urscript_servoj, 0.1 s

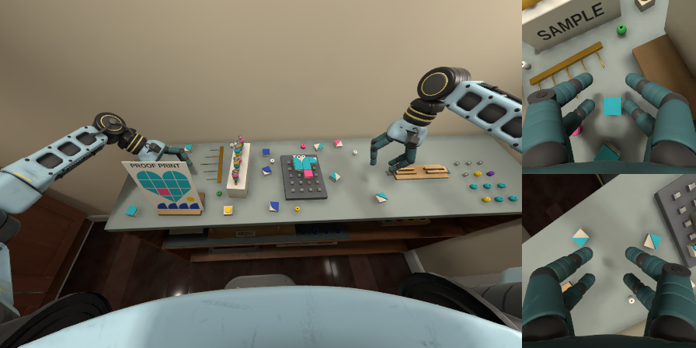R joints 88 71 -90 89 100 -97 -40, 439 -392 140, -21 13 -97, 52 85 0, 36, tips 19 -26 131, 19 26 131, -19 26 131, -19 -26 131. L joints 62 58 -73 76 -60 77 160, 491 247 69, -12 -65 -75, -89 40 -21, 36, tips 19 26 131, 19 -26 131, -19 -26 131, -19 26 131. Torso joints 734. Base. Head -3 56. Camera 125 -4 572, 55 -3 -83, -5 -100 0
servoj([1.5342, 1.2433, -1.5788, 1.5539, 1.7521, -1.6891, -0.7030]) # right
rq_move(173) # right
set_thumb([0.019, -0.026, 0.131]) # right
set_index([0.019, 0.026, 0.131]) # right
set_middle([-0.019, 0.026, 0.131]) # right
set_ring([-0.019, -0.026, 0.131]) # right
servoj([1.0757, 1.0081, -1.2816, 1.3295, -1.0507, 1.3419, 2.7874]) # left
rq_move(173) # left
set_thumb([0.019, 0.026, 0.131]) # left
set_index([0.019, -0.026, 0.131]) # left
set_middle([-0.019, -0.026, 0.131]) # left
set_ring([-0.019, 0.026, 0.131]) # left
set_torso([0.734])
set_base([0.000, 0.000, 0.0000])
set_head([-0.0504, 0.9801])

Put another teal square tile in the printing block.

servoj([1.5330, 1.2414, -1.5789, 1.5547, 1.7520, -1.6874, -0.7009]) # right
servoj([1.0692, 1.0022, -1.2839, 1.3207, -1.0521, 1.3366, 2.7790]) # left
rq_move(172) # left
set_base([0.000, 0.000, -0.0002])
